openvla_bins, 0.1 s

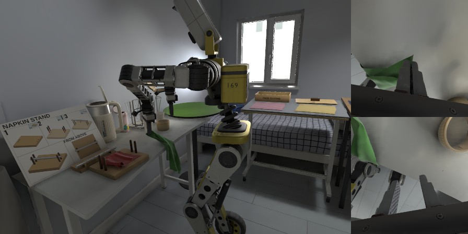R -25 -27 1316, 7 96 28, -12 -27 96, 37. L -158 90 1236, 3 95 31, -38 -28 88, 2. Base. Camera 1240, -7 -96 -28

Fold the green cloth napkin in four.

127 128 128 128 129 128 85 111 130 133 131 126 131 2 128 128 128
